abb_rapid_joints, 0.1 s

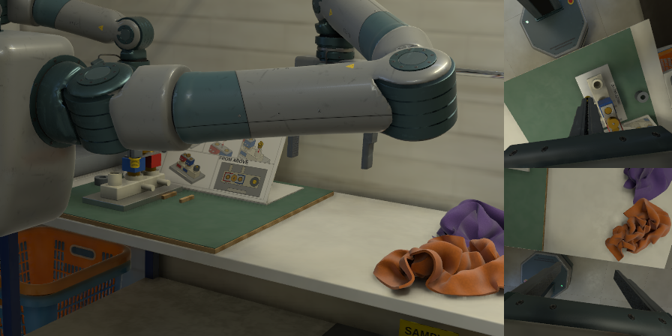R joints 116 78 -91 124 -71 107 -131, 416 -433 220, 0 0 -100, 0 -100 0, 128. L joints 111 28 -106 110 -76 78 64, 548 94 132, 1 -1 -100, 24 97 0, 3. Torso joints 546. Base. Camera -775 -967 495, 84 49 -23, 51 -86 4
T_ROB_R: MoveAbsJ [115.5,78.0,-90.6,124.0,-71.5,106.9,-131.2], vmax, fine, tool0;
T_ROB_R: g_MoveTo 128.0;
T_ROB_L: MoveAbsJ [110.7,28.3,-105.9,110.2,-75.6,78.1,64.2], vmax, fine, tool0;
T_ROB_L: g_MoveTo 2.9;
Set_torso [545.5];
Set_base [0.0,0.0,0.0];

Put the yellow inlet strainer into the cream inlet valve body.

T_ROB_R: MoveAbsJ [115.5,78.0,-90.7,123.9,-71.6,106.9,-131.3], vmax, fine, tool0;
T_ROB_L: MoveAbsJ [111.7,33.0,-107.6,115.3,-75.5,77.6,76.1], vmax, fine, tool0;
T_ROB_L: g_MoveTo 0.4;
